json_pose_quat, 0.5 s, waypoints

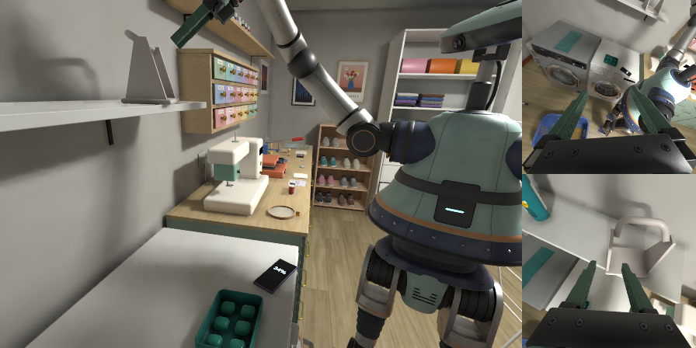R 405 -602 640, 47 -55 -69, -76 -65 1, 48. L 253 326 579, 28 -77 -58, -77 -54 35, 80. Camera 849 -118 532, -82 -48 -30, -52 86 3
{"right": {"position": [0.405, -0.602, 0.640], "rotation": [0.166, 0.837, -0.381, 0.356], "gripper": 0.048}, "left": {"position": [0.253, 0.326, 0.579], "rotation": [0.339, 0.821, -0.338, 0.311], "gripper": 0.080}}

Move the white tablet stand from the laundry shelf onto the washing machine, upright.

{"right": {"position": [0.417, -0.618, 0.623], "rotation": [0.166, 0.837, -0.381, 0.357], "gripper": 0.040}}
